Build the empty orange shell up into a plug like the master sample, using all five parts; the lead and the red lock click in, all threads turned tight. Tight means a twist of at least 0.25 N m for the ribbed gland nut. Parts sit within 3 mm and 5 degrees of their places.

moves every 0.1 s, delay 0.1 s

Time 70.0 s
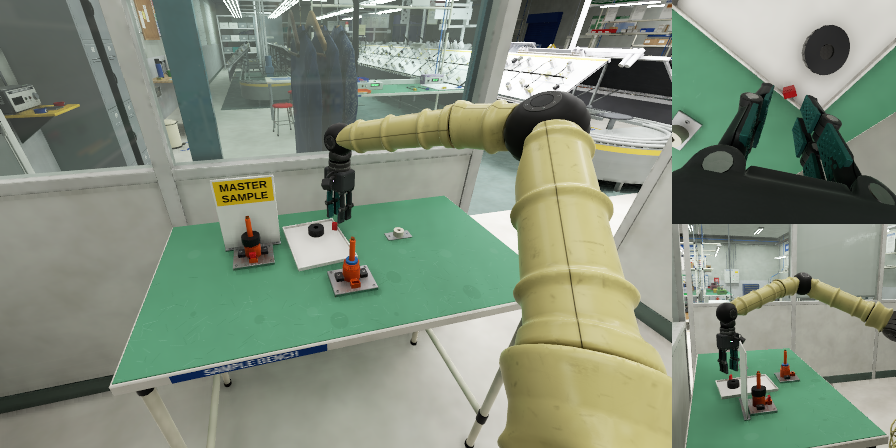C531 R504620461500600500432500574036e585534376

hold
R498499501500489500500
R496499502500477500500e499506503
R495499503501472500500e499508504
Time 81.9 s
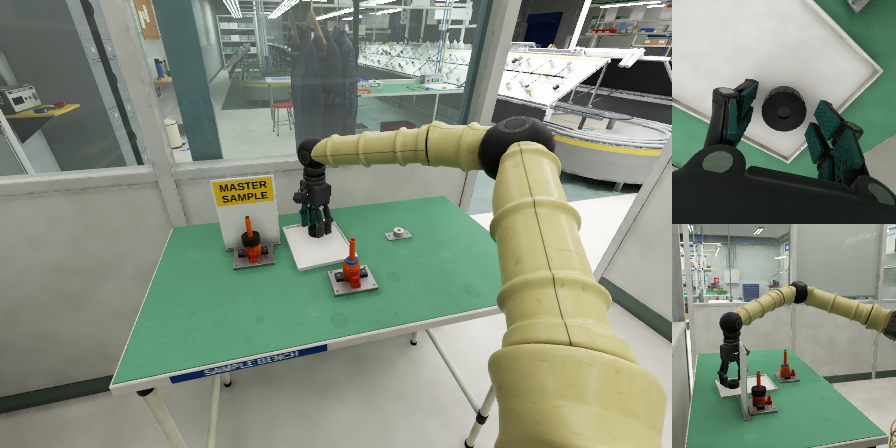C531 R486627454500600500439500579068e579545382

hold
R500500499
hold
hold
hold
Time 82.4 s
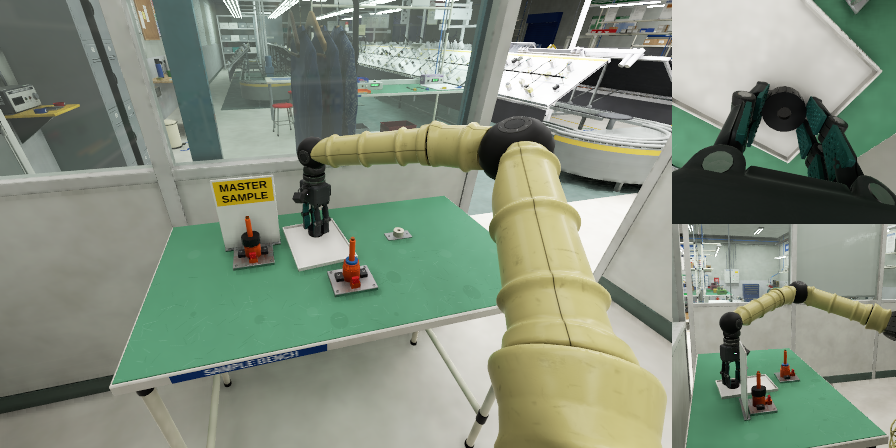C531 R486627454500600500439500579046e579545382

R502488494500495500500
R505477488500488500500
R510471478501478500500e524496491
R514472470500469500500e532499488
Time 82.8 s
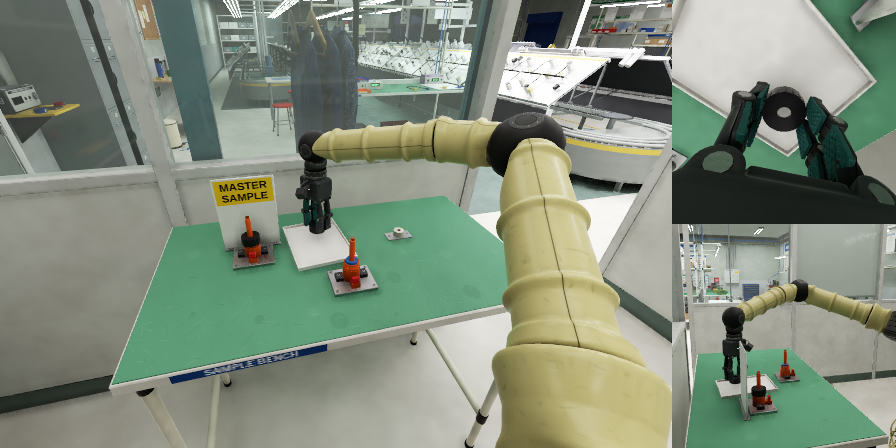C531 R487621450500600500429500570045e582543381

R516474466499464500500e532499487
R517475464499462499500e532500486
R517475462499461499500e532502486
R517474462499461500500e531502485
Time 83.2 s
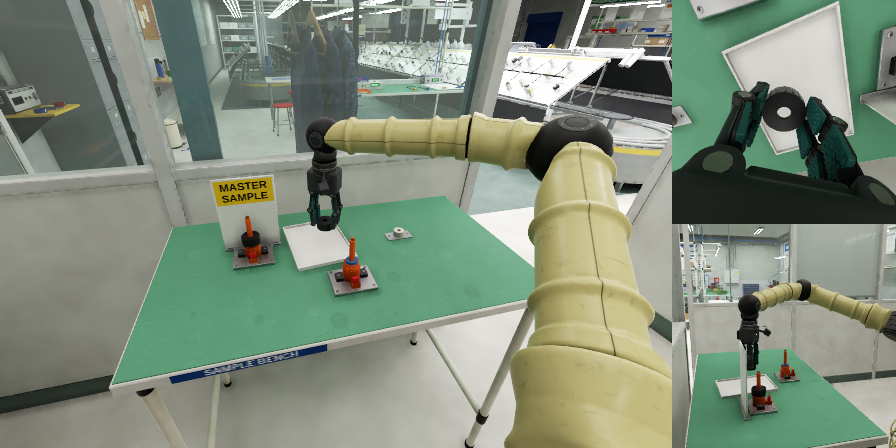C531 R495610435500600501402500522045e597543375

R517475463499462500500e528504486
R517475462499461499500e527506486
R516475463499461499500e525507487
R516477464499461499500
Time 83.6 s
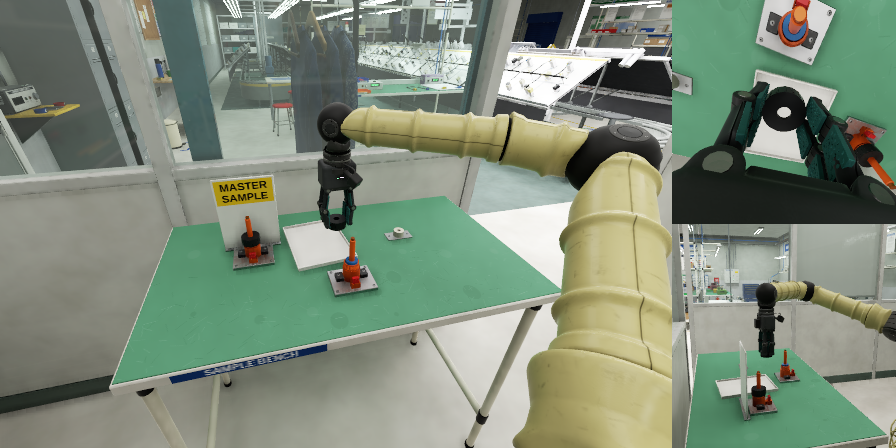C531 R502599419500600501407500464045e610545368

R515484465499462499500
R514491468499463499500
R512497474499467500500
R509502479499473500500
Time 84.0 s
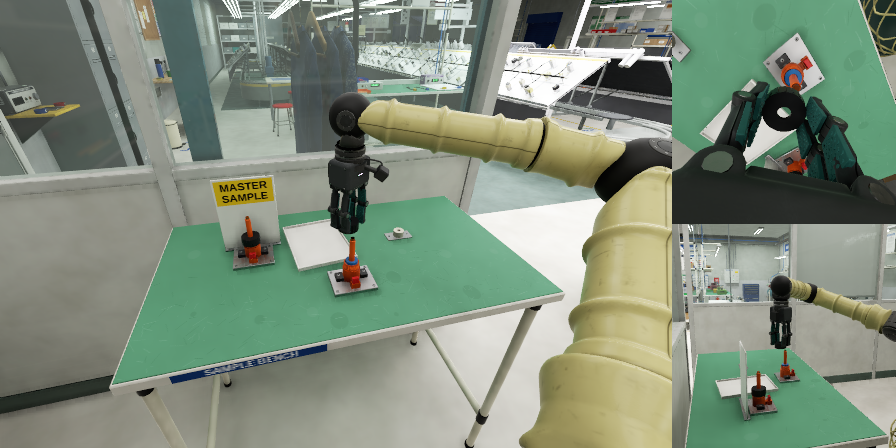C531 R509593405500600501441501419045e620548363

R505503488499485499500
R501501497500495499500
R499500500500499500500
R499499499
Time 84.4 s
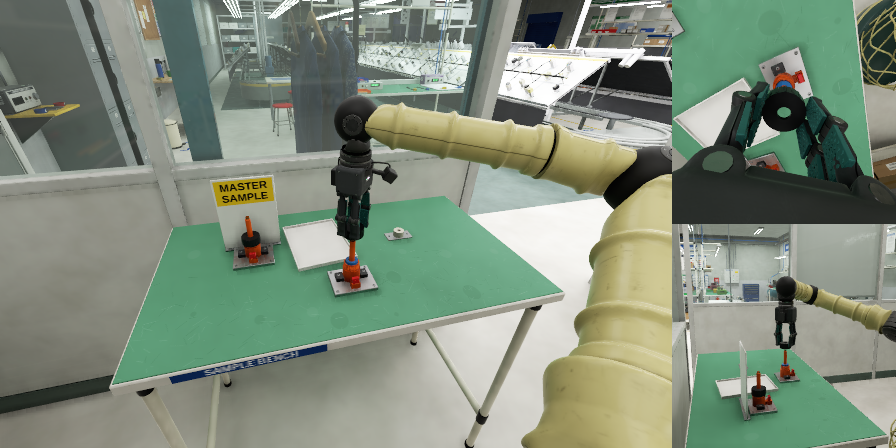C531 R511594401500600500458500409045e624551361

R499500499
R499505499
R499510500
R499513500
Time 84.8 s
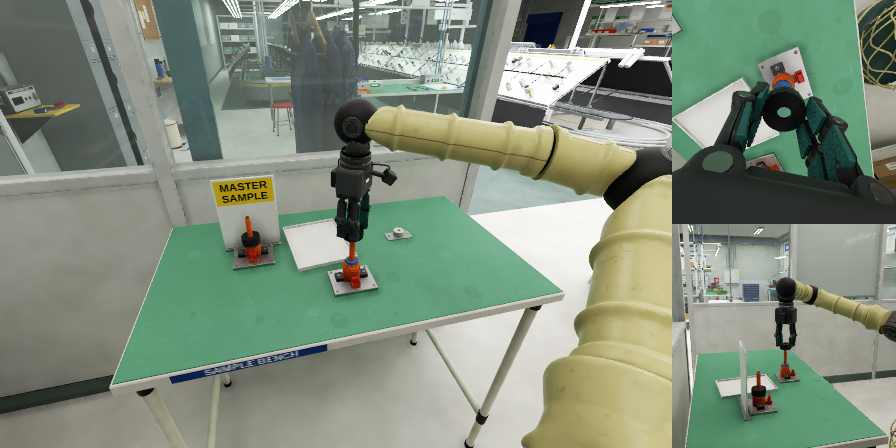C531 R511595400500600500458500409045e624551361

R500516500e502508501
R500517500e502509501
R499518500e502508501
R499522499
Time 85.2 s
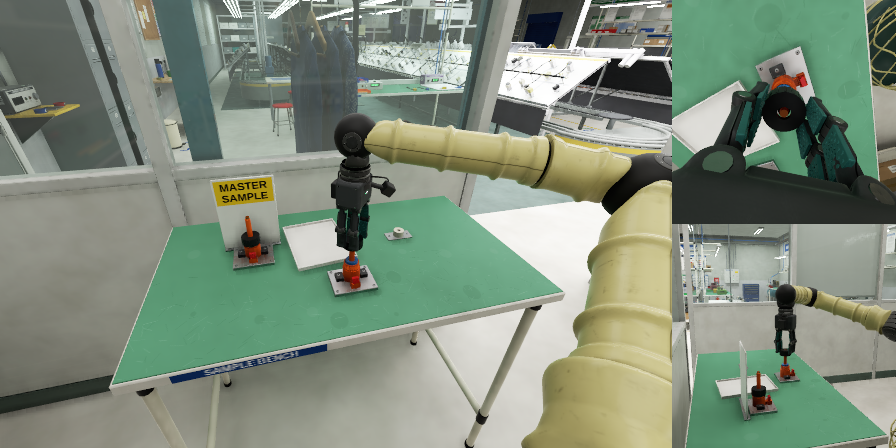C531 R511602401500600500458500409045e624554361

R499526499
R499522499
R500516500
R500511500
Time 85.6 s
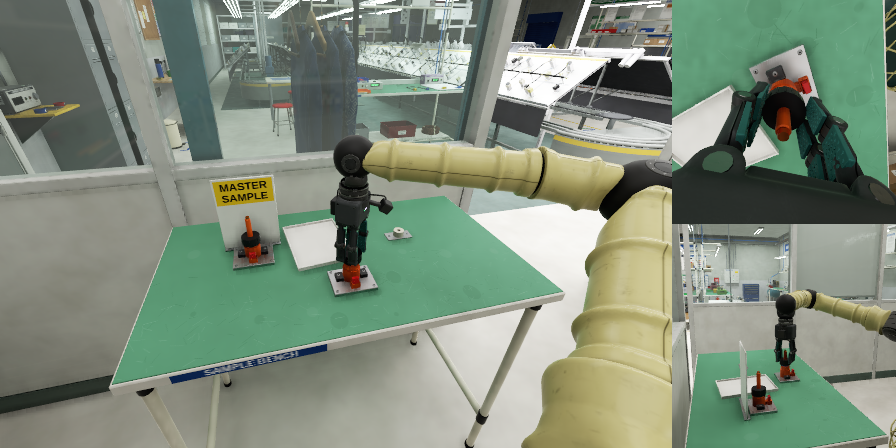C531 R511613400500600500458500409045e624557362

R500508499
R500504499
hold
hold
R499502499500521500500
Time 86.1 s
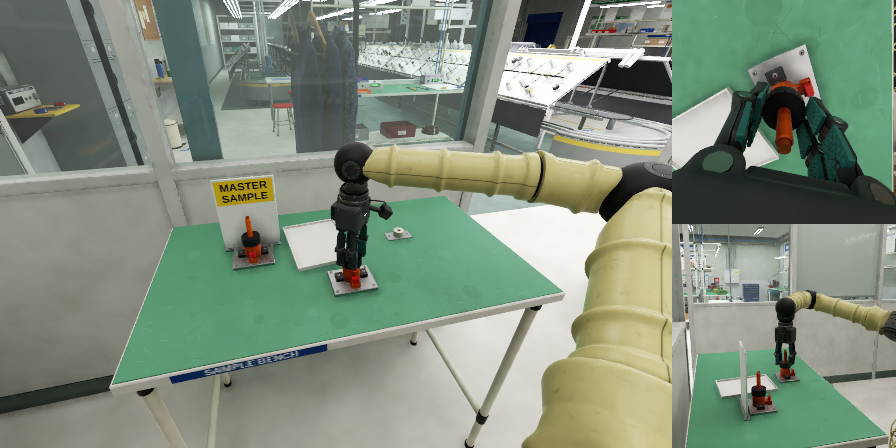C531 R511615401500600500458500409046e625558362

R499502499500542500500
R500502499500549500500e500500500
R500502499500549500500
R500502499500550500500
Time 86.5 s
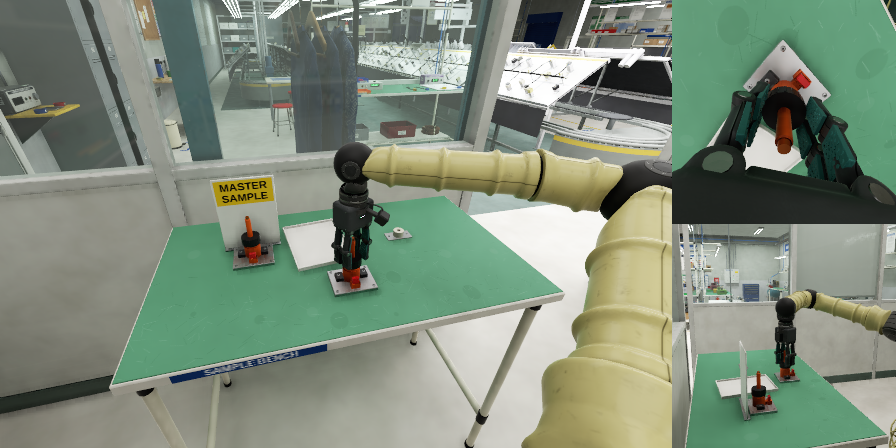C531 R511615401500600500420500441045e624557362

R499502499499550501500
R499502499499550501500e500501500
R499502499500550501500
R499502499500550501500
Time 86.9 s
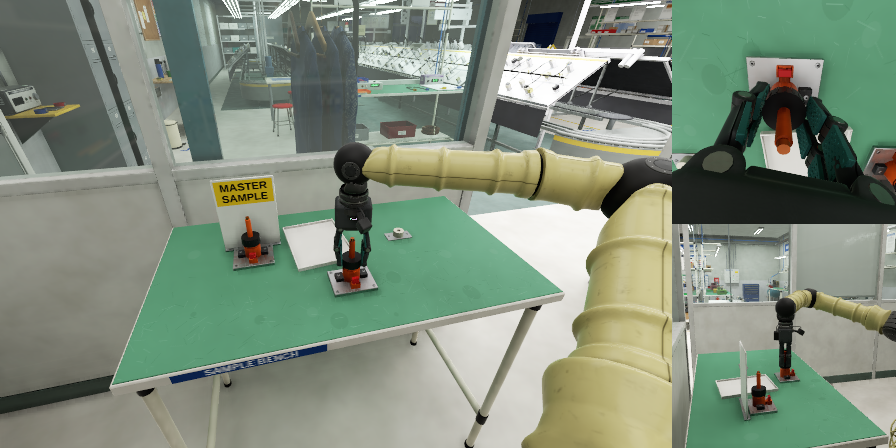C531 R511615401500600500401500512045e624556362

R499502499500550501500
R499501499500550501500e501501499
R499501499500550501500
R499501499500550501500
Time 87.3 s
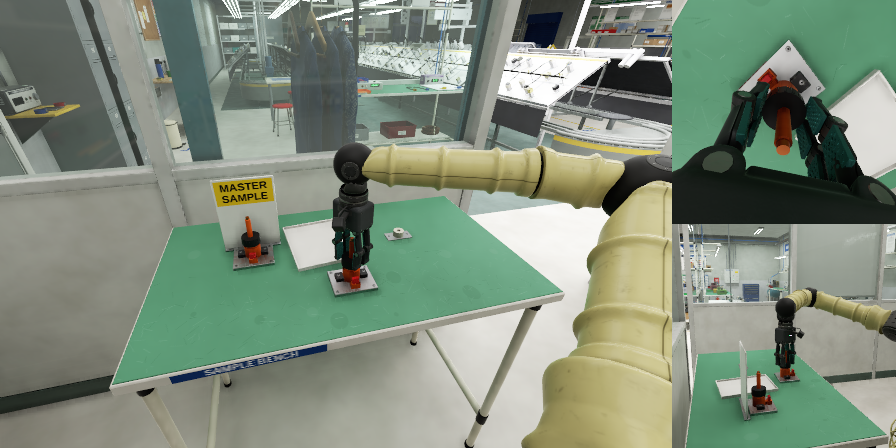C531 R511615401501600500436500576045e624555362

R499501499500550501500
R499501499500551501500e501499499
R499501499500550501500
R499501499500550501500e501499499
